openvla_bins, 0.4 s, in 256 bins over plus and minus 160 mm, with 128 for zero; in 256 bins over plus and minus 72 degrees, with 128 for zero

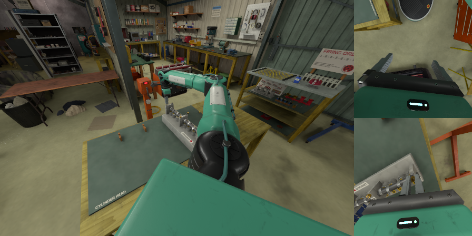R -81 -125 918, -1 78 62, -30 -60 74, 11. L -418 212 -116, 0 79 62, 17 61 -77, 110. Base. Head -66 38. Camera 669, 0 -78 -62

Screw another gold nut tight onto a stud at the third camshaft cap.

128 130 129 128 128 128 0 128 128 128 128 128 128 255 128 128 128 128 128
